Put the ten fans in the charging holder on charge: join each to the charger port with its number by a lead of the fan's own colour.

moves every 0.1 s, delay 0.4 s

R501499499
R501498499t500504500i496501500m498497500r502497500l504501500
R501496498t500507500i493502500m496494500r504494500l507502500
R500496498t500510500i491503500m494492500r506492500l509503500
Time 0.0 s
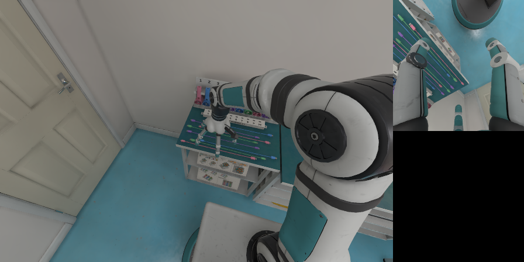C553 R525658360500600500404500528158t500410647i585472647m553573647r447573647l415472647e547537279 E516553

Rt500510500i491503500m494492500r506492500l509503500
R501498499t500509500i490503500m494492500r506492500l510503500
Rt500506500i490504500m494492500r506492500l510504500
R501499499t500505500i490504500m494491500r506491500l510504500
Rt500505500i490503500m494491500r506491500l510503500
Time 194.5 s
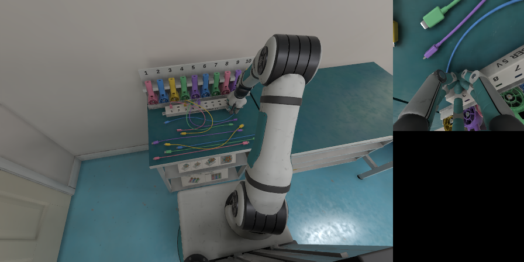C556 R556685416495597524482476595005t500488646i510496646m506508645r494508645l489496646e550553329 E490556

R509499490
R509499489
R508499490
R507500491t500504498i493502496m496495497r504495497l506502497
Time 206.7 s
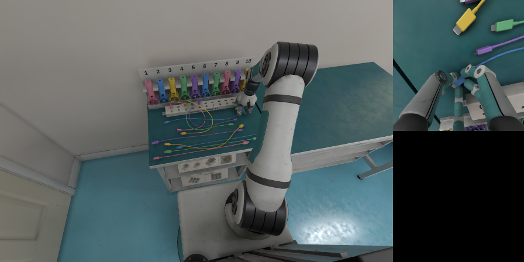C556 R572687412500600500450500587019t500489646i519493646m511516646r487519646l481493646e556560335 E490556

R501489495
R501492496
Rt500508495i491504495m494487493r502489495l506506496
hold
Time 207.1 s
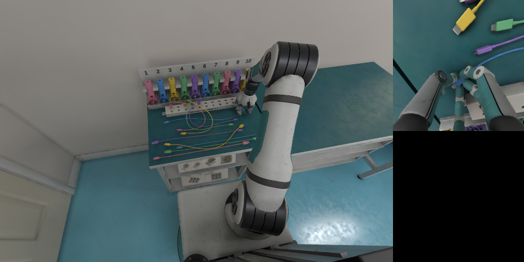C556 R571686412500600500450500587015t500490646i517494645m509515646r492518645l483492645e556560334 E490556

hold
Rt500509495
hold
R500498499i493504496
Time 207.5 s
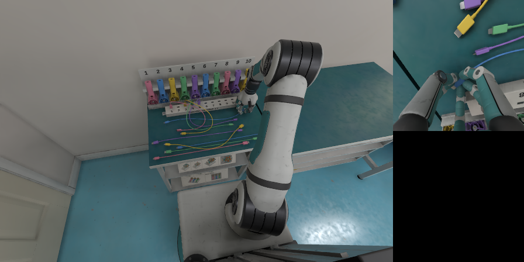C556 R572684411500600500450500587015t500490646i516494644m508516646r493518644l488492643e556558333 E490556

R503493496
R507487491500499500500
R512481482500495500500
R515478474500491500500
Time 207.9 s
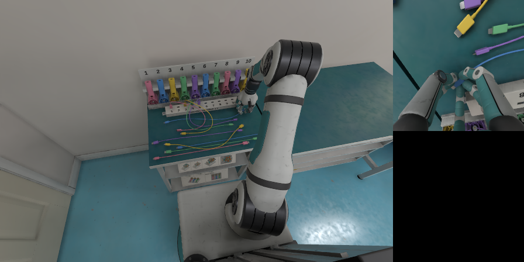C556 R572684411500600500450500587015t500490646i515494644m508516646r492518645l488492643e556558333 E490556

R517479469500487500500r503489495l506508496
R515482469500483500500
R505486473499475500500t500511494i491504495m494486492r504487493l507509495
R492490480499467500500t500512493i489505494m493484491r506485492l509509494
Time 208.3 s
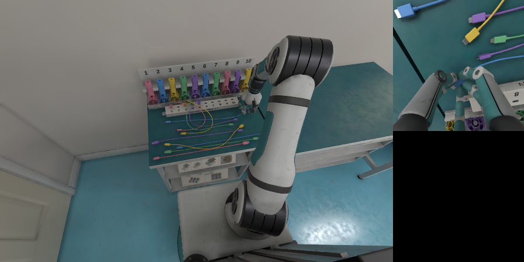C556 R575678405500600500446500584015t500490646i515494644m508516646r493518645l488491643e557554328 E490556

R479496489500463500500t500513492i488505492m492483489r507484491l511510492
R469502498501462500500
R464505505504467499500r506484491
R463505510507473499500i489505493
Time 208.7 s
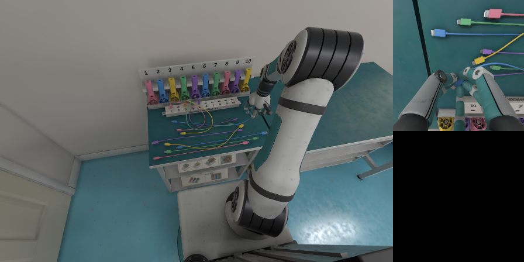C556 R579671393500600500422500562015t500490646i515494644m508516646r493518645l488491643e557545318 E490556

R465505515510482499500
R469506520512490499500
R475506526511495500500
R481505532510498501500
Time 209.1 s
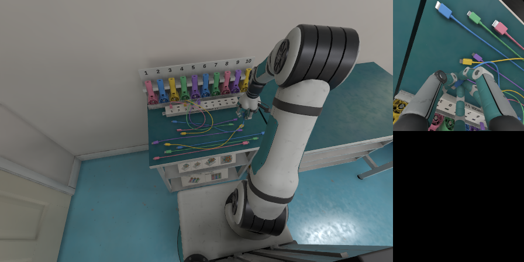C556 R566672394500600504401500514015t500490646i514494644m508515646r493518645l488492643e552543315 E490556

R488504536506499501500
R493503536503500500500
R497502528t499509495i494504497m496488494r502488495l505508497
R499501518
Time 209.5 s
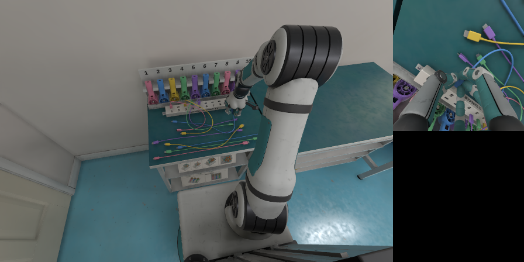C556 R553675405500598520400500499015t500490646i514494644m508515646r493518645l488492643e547544317 E490556

R500499508l505509496
R500499502t499510494r502487494
hold
hold
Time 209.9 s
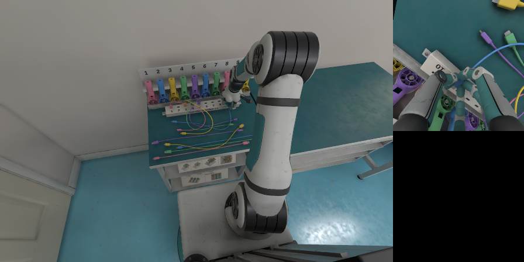C556 R550677418500597523400500499015t500490646i514494644m508516646r493518645l488492644e546549325 E490556

hold
R509499502501504500500
R517500506501508500500
R519501507500509501500
R518502506500508501500
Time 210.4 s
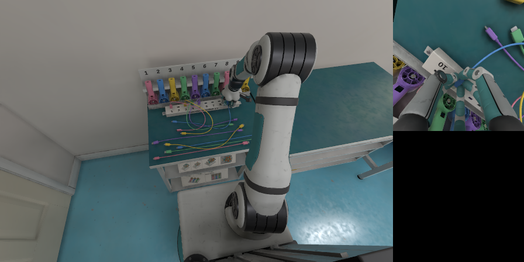C556 R550677420500597524400500499015t500490646i514494644m508516646r493518645l488492644e546551327 E490556

R511503503500505500500
R504503501
R501502500
R500502499t499507496i496503497m496491495r503491495l505505497
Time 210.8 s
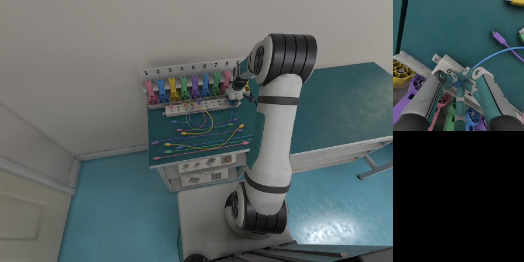C556 R556677423502597524400499510015t500490646i514494644m508516646r493518645l488492644e548552328 E490556

Rt500502499i499501499m499497499r501496499l501502499
R500499499t500499500i501500500m501500500r499500500l499500500
Rm501500500r499500500
Rt500499500i501500500m501501500r499501500
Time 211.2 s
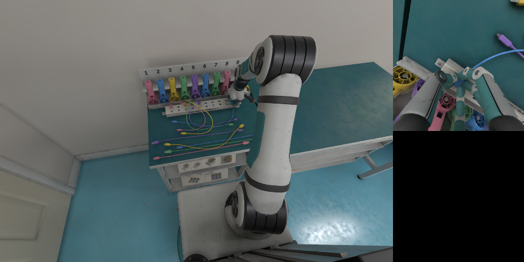C556 R558679424503597524401500512015t500490646i514494644m508516646r493518645l488492644e549553329 E490556

Ri501500500l499501500
Rt500497500i503499500m502503500r498502500l497500500
Rt500492500i509498501m506506500r494505500l492500501
Rt500486500i513497502m510509500r490508501l486499502
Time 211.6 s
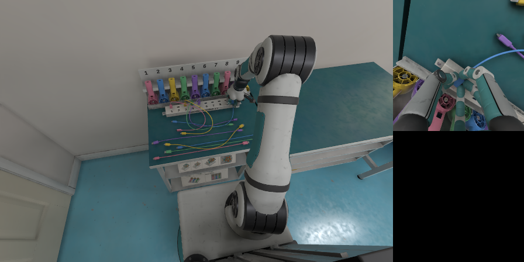C556 R558679423503597524401500512018t500488646i515494644m509517646r492520645l486490644e549553330 E490556

Rt500486500i513497502m512511500r490508501l485499502
Rt500490500m512510500r493504501l490499501
Ri504499500m509508500l496500500
Ri500500501m506506501r499499500l500501500
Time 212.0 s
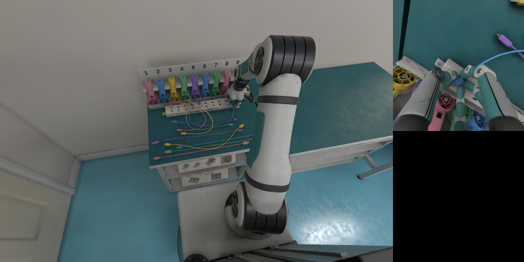C556 R558679423503597524401500512027t500483646i520492645m511520646r489523645l481491645e549554330 E490556

Ri498501500r501498500l501501500
Rm502502502r501498500
Rm501501502r502497500
Rm500500502
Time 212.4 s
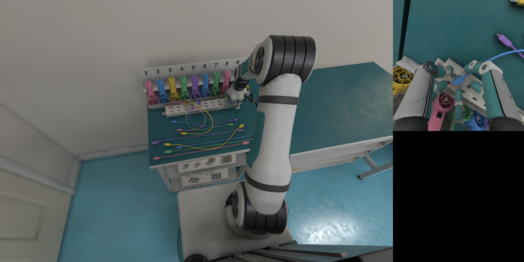C556 R558679423503597524401500512051t500470646i531490646m523529645r480528647l470490646e549553330 E490556

Rm499500502
Rm498499502
Rm498499502
Rm497499501
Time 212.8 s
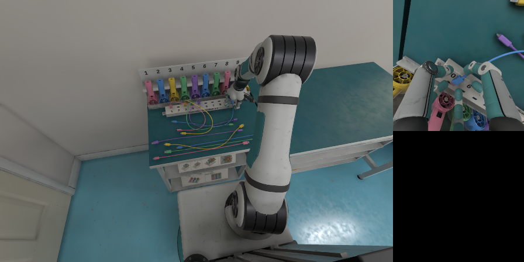C556 R558679424503597524401500512050t500470646i529491646m523530646r482526647l471490646e549553330 E490556

R501501500m497499501
Rm497499501
hold
Rm497499500
R501502501499500499500t500501500i499500500m497497499r501499500
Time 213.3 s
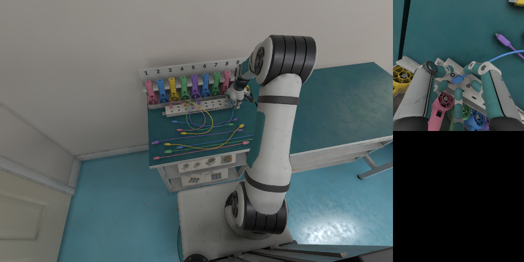C556 R558678424502597524401499512047t500470646i529491646m521528647r482524646l471490646e549553330 E490556

R500503505489497500500m497497499l501500500
R498504510479494502500t500505498i493502497m494492497r505493497l507502498
R498504509481495502500t500509496i487504494m492489494r508489494l512504495
R500503503t500511496i485505494m491488494r509488494l514505494
R500501499t500508497i489504495m493491495r506491495l511504495
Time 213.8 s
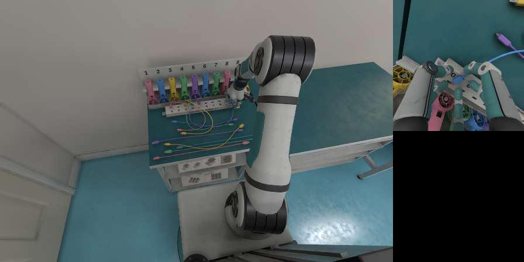C556 R558679424502598521401500511044t500470646i528491646m518525647r483524646l471491646e549554330 E490556

Rt500506498i489504495m495492496r506491495l510504496
Rt500505498i488505494m494492495r507489494l509505496
Ri488506494m494492495l509506495
Rt500503499i487506494r507489494l509506495
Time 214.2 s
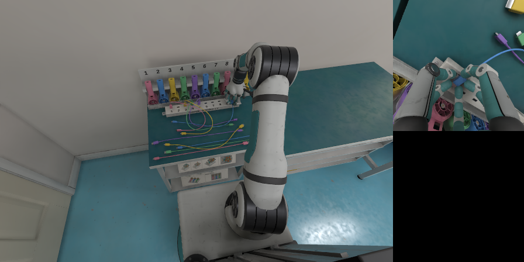C556 R557680426500600500400500506023t500480643i520492643m511515642r489517643l481492642e550564339 E490556

Rt500502500m495492496l510507496
Rm495492496l510507495
Rt500502500i487507493m495491496r507489494
Ri486507493m494491495l511507494
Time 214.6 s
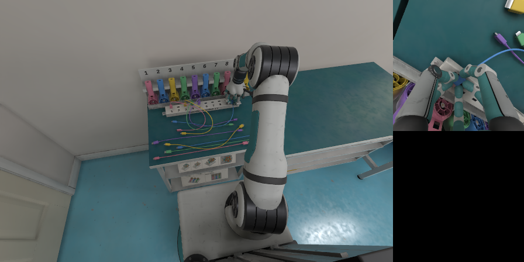C556 R557680426500600501400500506016t500486640i519491643m509513641r490515642l483491642e550564339 E490556

Rt500502499
Rt500503499i485507492m494490494r507488493
Rl512508494
R501501499
R501500499i485508492m494490494
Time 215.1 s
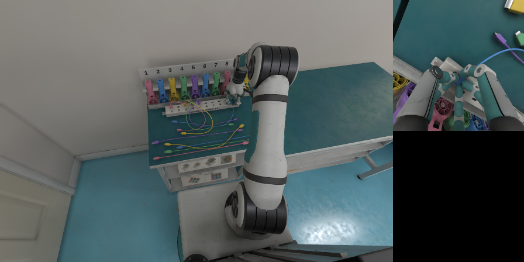C556 R557680426500600501400500506014t500487641i518491644m509513642r491515643l483491643e550564339 E490556

R500499496504500500500t500499500i489506495m497494497r505492496l507506496
R500498492510500499500t500495503i495504498m500499500r501496499l502504499
R499497489515500499500r501497499l502504499
R499498488516500499500
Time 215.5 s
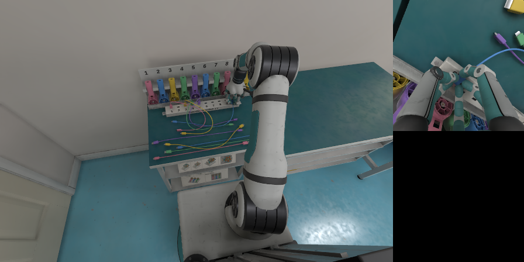C556 R557680426500600501400500506013t500488641i518491644m508513643r491515643l484491643e550564339 E490556

R500499491512500500500i497504499r501496499
R500500496505500500500t500501499i496504498m500497499r501496498l504503498
Rt500502500i495504498m499496499r502495498l505503498
Rt500503499i494504497m498495498r503494497l506503497
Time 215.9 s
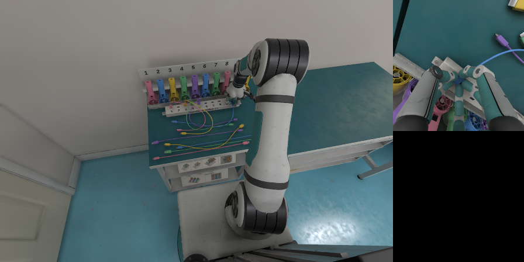C556 R557679423501599517400500506016t500484644i516492644m508514643r491515644l483493644e549557333 E490556

R500499499i493504496m498494497r504493496l508504496
Rt500503498i492505495m497493496r504493495l509504495
Ri490505495m497493496r504492496l510505495
Rt500503498i489505494m496492495r504492495l511505494
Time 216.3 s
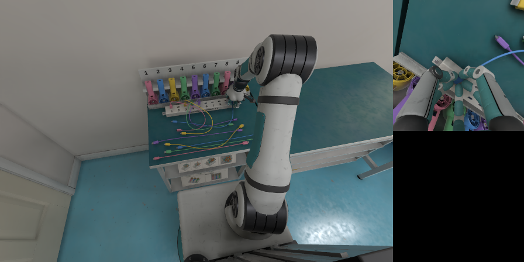C556 R557679422501597524400500506015t500485644i516493644m508513643r491514644l483493644e549553329 E490556

Ri489506493m496491495r505491495l512506493
Rt500503499i488506493m495490494r505490494l514506492
Rt500503499i487507492r506490493l515507491
Rt500502499
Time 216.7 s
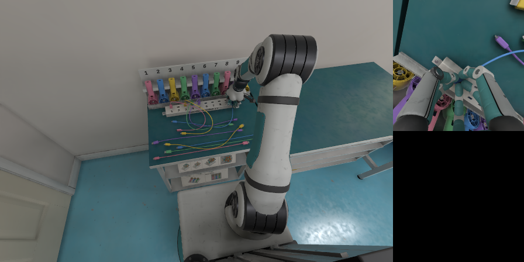C556 R556679422501597524400500506011t500488642i515493644m507513643r493512643l483493645e549553329 E490556

R501500500t500499500i491506494m497493496r504493495l511506493
R501501499t500498501i492505496m499495497r503495497l509506495
R501502499t500499500i491506494m498493496r503494495l511506493
Rt500501499i489506493m496492495r505492494l513507492
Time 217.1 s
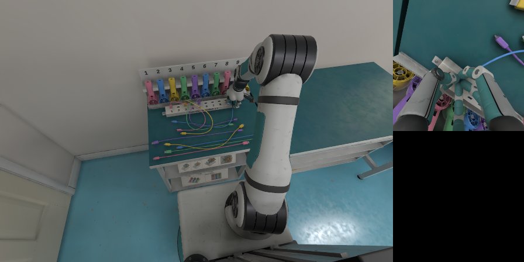C556 R556679422501597524400500506008t500490641i515492644m506512643r493511643l483492645e549553329 E490556

Rt500503498i487507492m495490494r506490493l514507491
Rl515507491
R501501499
R501499499
